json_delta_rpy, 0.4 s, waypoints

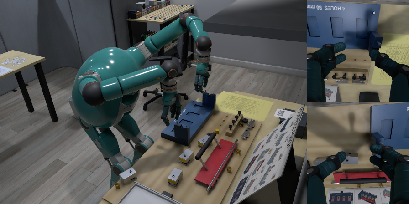R 528 -206 177, -1 0 -100, 1 100 0, 42, tips 0 -29 145, 12 29 146, -12 29 146. L 529 117 176, 0 0 -100, 0 100 0, 42, tips 0 30 145, 12 -30 146, -12 -29 146. Base. Camera 1031 -1028 852, -50 70 -52, 84 54 -7

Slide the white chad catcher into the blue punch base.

{"right": {"position": {"x": 0.9, "y": 0.1, "z": 0.3}, "rotation": {"roll": 0.1, "pitch": 0.0, "yaw": -0.4}, "thumb": {"thumb_x": 0.0, "thumb_y": 0.5, "thumb_z": -0.1}, "index": {"index_x": 0.0, "index_y": -0.1, "index_z": 0.1}, "middle": {"middle_x": 0.0, "middle_y": 0.4, "middle_z": 0.2}}, "left": {"position": {"x": 0.3, "y": -0.2, "z": -0.1}, "rotation": {"roll": 0.1, "pitch": 0.0, "yaw": -0.7}, "thumb": {"thumb_x": 0.0, "thumb_y": 0.1, "thumb_z": 0.0}, "index": {"index_x": 0.0, "index_y": -0.5, "index_z": 0.2}, "middle": {"middle_x": 0.0, "middle_y": -0.5, "middle_z": 0.2}}, "base": {"forward": -0.3, "left": -55.8, "turn_left": 0.0}}
